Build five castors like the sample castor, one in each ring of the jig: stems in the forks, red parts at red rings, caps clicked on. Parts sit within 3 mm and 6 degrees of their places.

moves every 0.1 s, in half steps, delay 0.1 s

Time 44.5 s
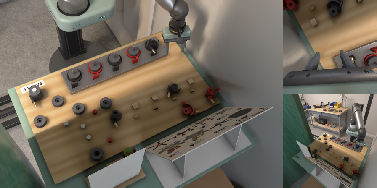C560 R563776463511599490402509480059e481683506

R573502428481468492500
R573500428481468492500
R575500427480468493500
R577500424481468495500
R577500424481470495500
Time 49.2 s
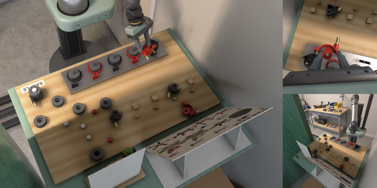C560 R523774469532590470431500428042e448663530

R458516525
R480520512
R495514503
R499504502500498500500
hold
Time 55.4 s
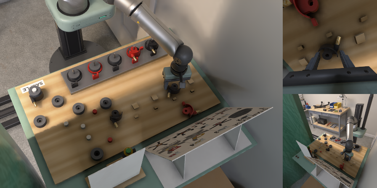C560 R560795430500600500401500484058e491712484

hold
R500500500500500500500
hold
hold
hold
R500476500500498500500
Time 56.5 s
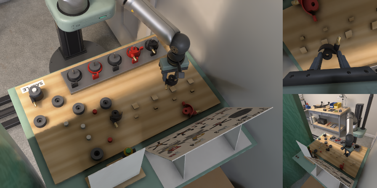C560 R550779435500600499404500472042e481697488

R409476543502474501500
R405486545502472501500
R405496545502472501500
R403498547500472500500
R405500545502472501500
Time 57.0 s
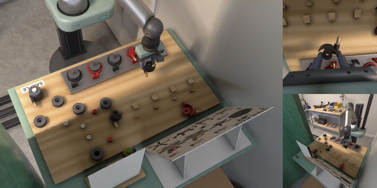C560 R527775446500600500413500450042e464681497

R405500545502474501500
R405502545502476501500
R406502546502478501500
R417506540500480500500
R430510533500486500500
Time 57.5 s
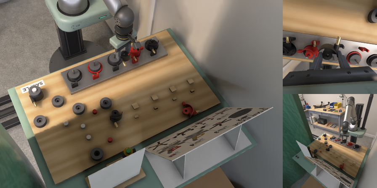C560 R499776459501600500429500430042e447668514

R455516522502492501500
R481520510502496501500
R493514502
hold
hold
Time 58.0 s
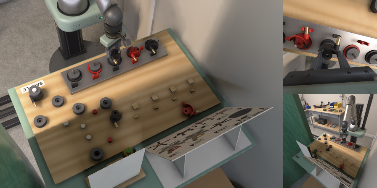C560 R493779462500600500432500427042e445666517

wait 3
R501504498
R501508498500498500500
R501510498
R500510500
R500510500
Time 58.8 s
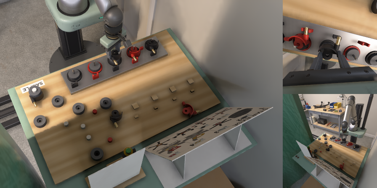C560 R493781462500600500432500427042e446667515

R500510500
R500510500
R500510500
R500510500
R500510500
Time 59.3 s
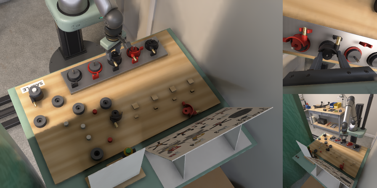C560 R493784462500600500432500426042e446668513

R500510500
R500510500
R500510500
R500510500
R500508500
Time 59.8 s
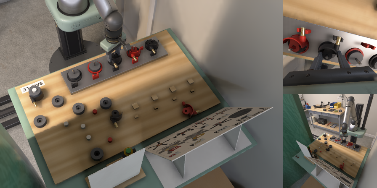C560 R493787462500600500432500427042e447669511

R500508500
R500506500
R500504500500500500516
hold
hold
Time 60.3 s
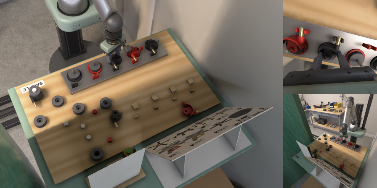C560 R493788462500600500432500426059e447669511

hold
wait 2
R500478500
R500456500
R504450498
R513456490498500499500
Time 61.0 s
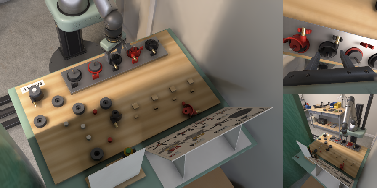C560 R493784462500600500432500426058e446668514

R534470471497500497500e500504487
R557484457497500495500
R574496442495500493500
R583500439492500494500
R585502436491500492500
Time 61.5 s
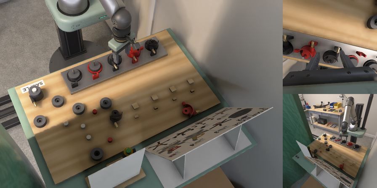C560 R505776453504600497432501426058e448670509

R587500434492500491500
R585498436491500489500
R584500435491502489500
R587500434491502489500
R587502434489500491500
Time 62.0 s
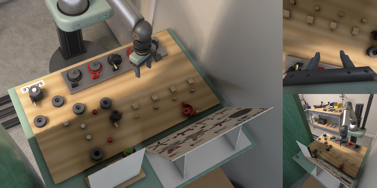C560 R528776435511599490432500427058e459681495

R585500436488500490500
R585500436489500488500
R587500434491500489500
R587500434492500491500
R585502436491500492500
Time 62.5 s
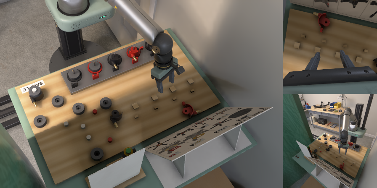C560 R552777417520596482432500427058e473696484

R582506436491500492500
R572522445491500492500
R554534457492500494500
R532534475
R513530488498500496500
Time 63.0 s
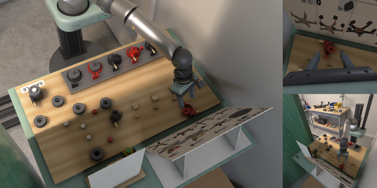C560 R572781402526593475432500427058e491720478

R504516495
R500506500
hold
hold
R499518502499502502500
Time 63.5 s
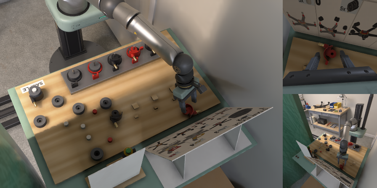C560 R574785401528593475432501427058e492724478

R499538504
R500542503
R498532499
R500520500
R500508500
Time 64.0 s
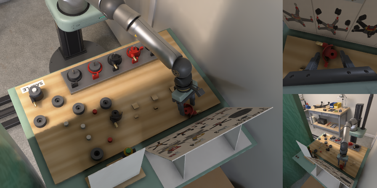C560 R574793401527593474431500428058e492726477

hold
hold
R500498500500500500472
hold
hold
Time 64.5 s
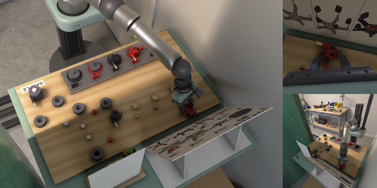C560 R574794401527593474431500428042e492726477

hold
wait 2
R499476502500502500500
R495450503500508500500e491474505
R477428512500516500500
R456426521500524500500
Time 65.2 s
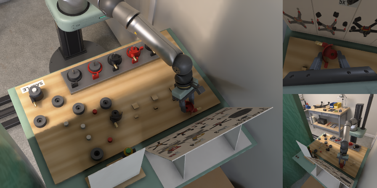C560 R572785403525593472426500432042e490719478

R430436533500530500500
R416458541500534500500
R411476543500536500500
R413490544502538501500
R416498541502538501500
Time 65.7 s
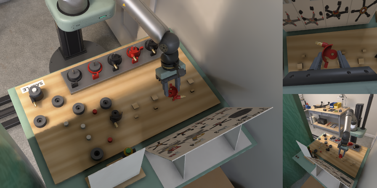C560 R550774413516592465409500459042e477691491

R420498540502538501500
R421500538502536501500
R423502539500536500500
R423500539500538500500
R424500538502538501500
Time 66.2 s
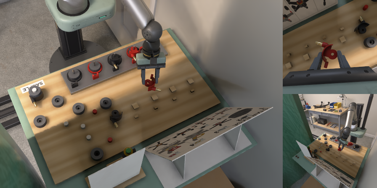C560 R528774424503592462400501494042e471678505

R422500537502536501500
R421500538500536500500
R418500541500536500500
R418500541502538501500
R414500543502538501500
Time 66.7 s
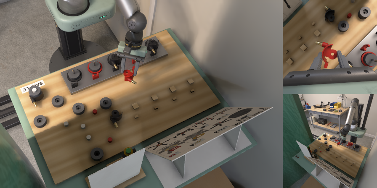C560 R508774433491593463403501525042e466672514

R410500545502536501500
R406500546500536500500
R406504546500534500500
R414506543502528501500
R428510536502522501500
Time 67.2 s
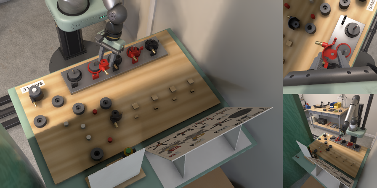C560 R483775446480593469417501556042e458666524

R454516524502514501500
R478520510
R495514503500502500500
R499504502
hold
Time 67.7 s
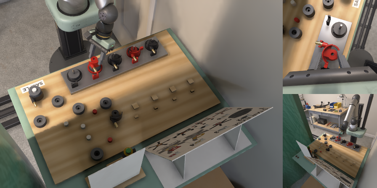C560 R474778450476593471423500563042e455664527

hold
hold
R501504498
R501508498499498502500
R500510500
R502510501
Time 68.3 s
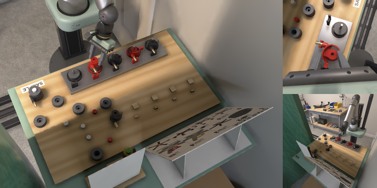C560 R474779450476593471422500563042e455665526

R500510500
R500510500
R500510500
R500510500
R500510500
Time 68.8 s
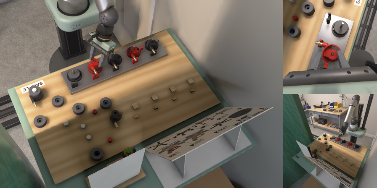C560 R474782450476593470422500563042e456665525

R500510500
R500510500e496504492
R500508500
R500508500
R502510501
